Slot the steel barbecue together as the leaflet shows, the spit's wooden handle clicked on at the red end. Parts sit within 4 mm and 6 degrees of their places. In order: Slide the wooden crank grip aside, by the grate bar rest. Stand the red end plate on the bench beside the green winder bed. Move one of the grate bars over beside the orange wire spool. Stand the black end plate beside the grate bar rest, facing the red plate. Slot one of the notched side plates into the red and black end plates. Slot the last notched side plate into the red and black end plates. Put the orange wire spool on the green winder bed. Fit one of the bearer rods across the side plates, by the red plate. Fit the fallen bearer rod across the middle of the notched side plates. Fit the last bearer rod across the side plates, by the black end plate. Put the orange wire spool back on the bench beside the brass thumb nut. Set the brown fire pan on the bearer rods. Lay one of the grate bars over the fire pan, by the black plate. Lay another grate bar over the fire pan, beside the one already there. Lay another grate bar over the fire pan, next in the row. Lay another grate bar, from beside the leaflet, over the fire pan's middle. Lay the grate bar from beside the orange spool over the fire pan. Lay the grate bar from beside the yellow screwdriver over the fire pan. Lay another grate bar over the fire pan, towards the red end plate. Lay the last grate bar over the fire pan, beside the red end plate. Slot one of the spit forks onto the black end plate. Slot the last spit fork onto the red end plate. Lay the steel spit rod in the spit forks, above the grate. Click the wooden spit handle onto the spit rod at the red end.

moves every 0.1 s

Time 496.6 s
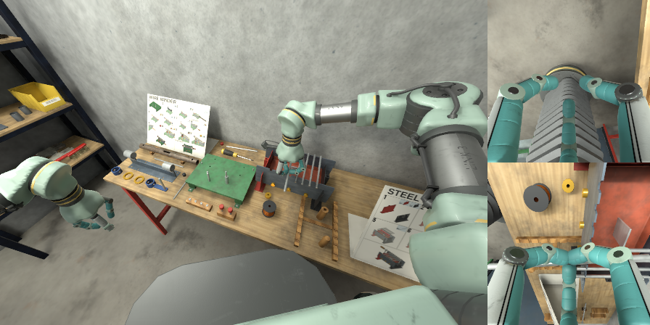C546 R543625358510599496579495562002t500493632i506502632m488507632e594543322 L387635311500600501509499600032t500524646i520488646m479488647e358567246

R512482559500501497500t500516486i478488477m523486479
R518496555500501496500i478488476m523486478
R526514547500501496500t500517485i478488475
R530528535499501497500i477488475m524485477
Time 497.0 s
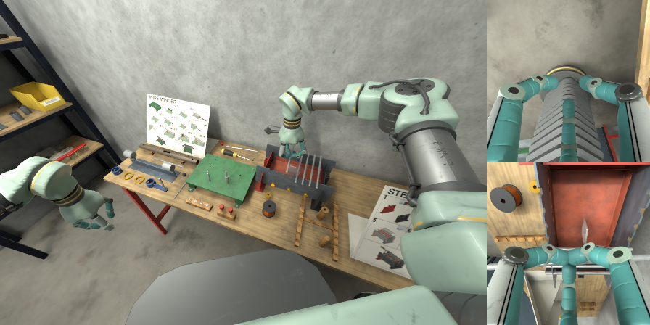C546 R550625377514599494579493561002t500494632i506502632m488507632e584543326 L387635310500600501509499600032t500524646i520488646m479488647e358567246

R528532524499500497500t500518484i477487474m525485476
R521524514500500498500i476487473m525485475
R511513505t500518483i476487472
Rt500519483m526484474
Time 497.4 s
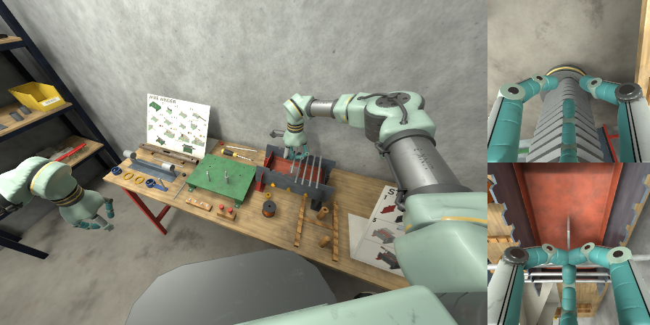C546 R556633382516599493579492561001t500494632i505502632m488507632e581551328 L387635310500600501509499600032t500524646i520488646m479488647e358567246

R501499498t500519482i475486470m526484473
hold
Rt500520481i474486469m528484472
R501502499
